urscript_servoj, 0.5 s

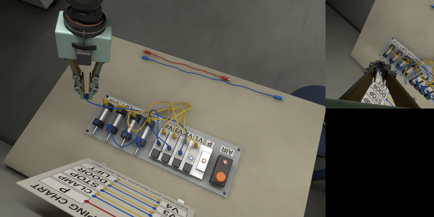R joints -30 65 33 14 61 84, 1034 659 249, 20 36 -91, -81 -46 -36, 12. Torso joints 145. Camera 647 814 839, 22 -31 -92, -90 -42 -8
servoj([-0.5219, 1.1401, 0.5826, 0.2428, 1.0650, 1.4618])
rq_move(237)
set_torso([0.145])

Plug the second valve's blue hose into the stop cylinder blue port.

servoj([-0.4499, 1.2315, 0.5146, 0.6116, 1.0798, 1.4850])
rq_move(255)
